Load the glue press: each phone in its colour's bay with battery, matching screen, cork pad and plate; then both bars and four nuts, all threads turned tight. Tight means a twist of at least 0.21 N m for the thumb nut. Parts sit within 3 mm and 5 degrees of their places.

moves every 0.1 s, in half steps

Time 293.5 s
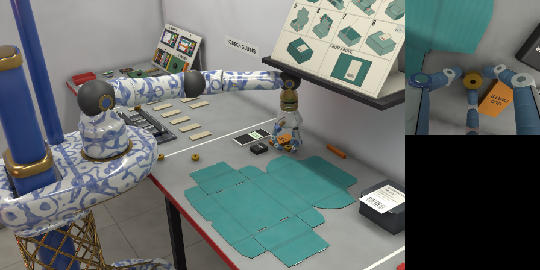C528 R563697593500600501456500590039t500473646i524514646m476514646e482634597

R500502500t500501500i499500500m501499500
Rt500504499i494497498m506496498
Rt500503500i497499500m502498500
Rm503498500
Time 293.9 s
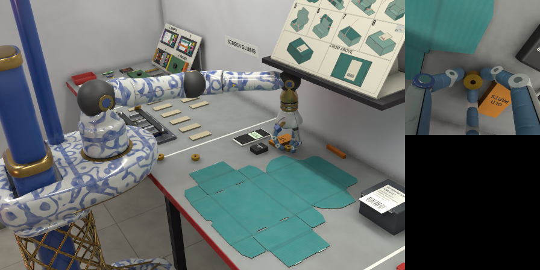C528 R563697593500600501456499590028t500478646i519511645m481511646e482634597

Rt500503501i498499501m502499501
Rt500501500i500499500m500501500
Rt500503498i496497498m504498498
Rt500507497i492495496m508495496
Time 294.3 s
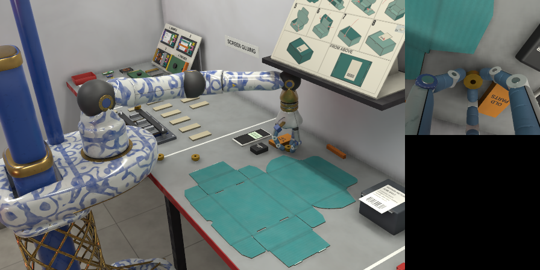C528 R563697593500600501456499590026t500480646i518510646m482511646e482634597

Rt500507497i491495496m509495496
Rt500505498i493497497m506496497
hold
Ri493496497
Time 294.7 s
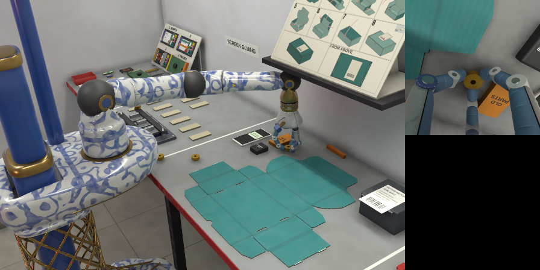C528 R563697593500600501456499590024t500480646i517511646m482510646e482634597

Rm507497497
R500498500501500497500
R500494500507500489500t500505498
R498490501513500478500m507496497e464514541
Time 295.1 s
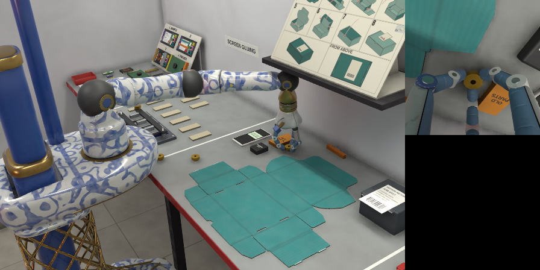C528 R563697593506600505456499590024t500480646i518510646m482510646e480634599

R496490499516500473500i492495497e455518546
R495488498517500470500t500506498i492495496m508496497e457516541
R495484498517500470500
R492480496517500470500i491495496
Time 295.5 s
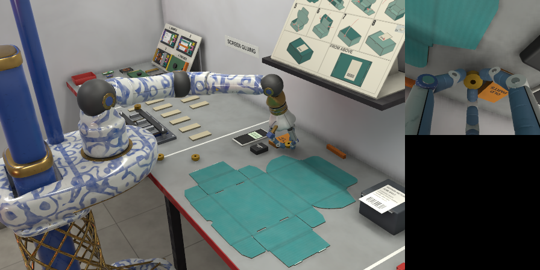C528 R563694593528594517455497589024t500480646i518510646m482510646e471637609

R489476493518500472500t500506497
R481470490516500473500
R465468479516500473500
R449468470515500476500e460508525
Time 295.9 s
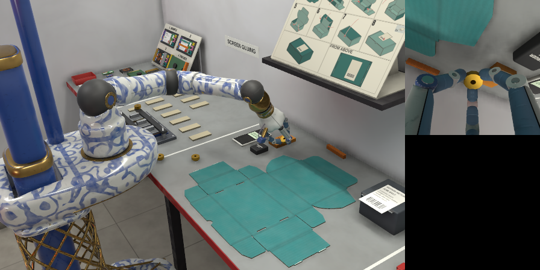C528 R558687589547583529454495589024t500480646i517510646m482510646e462637615

R435472466507500489500m509495496e463508522
R428480466498500505500t500507497i490495495
R435488472490500519500
R443494478484500527500
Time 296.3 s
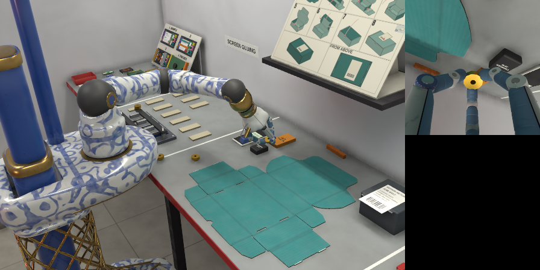C528 R543683583544586526455496589024t500481646i517510646m482510646e455637619

R451496482482500532500
R454496485482500532500
R459496485482500532500
R459494485480500533500e505474502
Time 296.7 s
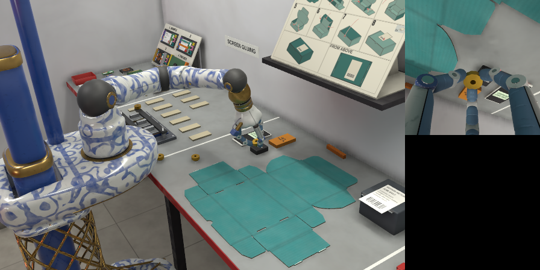C528 R532683579523596514455498589024t500481646i517510646m482510646e455635620

R453494483480500533500e500464506
R448494480481500530500e496460508
R444494480485500524500e492474507
R444494480488500519500e488496507
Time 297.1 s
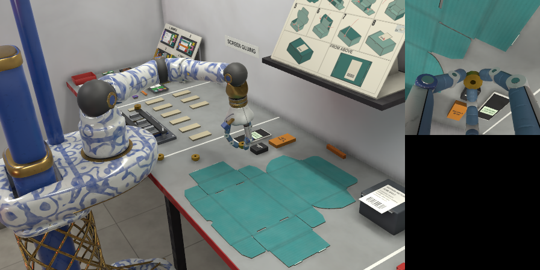C528 R520682575504600503455499589024t500481646i517510646m482510646e454628622

R463496486
R487498494498500505500i491494496m510496496
hold
hold
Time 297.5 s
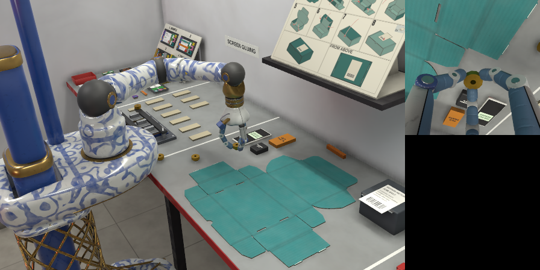C528 R517681573501600501455500589024t500481646i517510646m482510646e453628622

Re502494499
Re499444504
Re497394503
R500498500e499372492
